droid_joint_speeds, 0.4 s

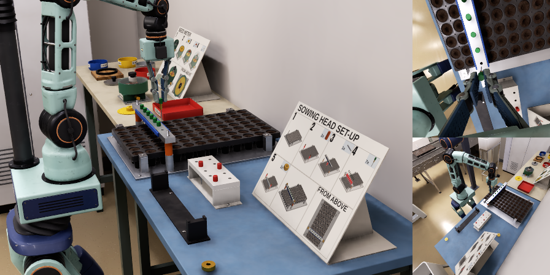R joints -11 1 18 109 -1 70 -61, 360 183 1118, 0 -1 -100, 100 1 0, 13. Torso joints 349. Base. Camera -147 -1669 1656, 31 89 -34, 94 -35 -4

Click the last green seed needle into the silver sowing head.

[0.00, 0.02, 0.00, 0.06, 0.00, -0.09, 0.00, 1.00, 0.000, 0.000, 0.000, 0.000]
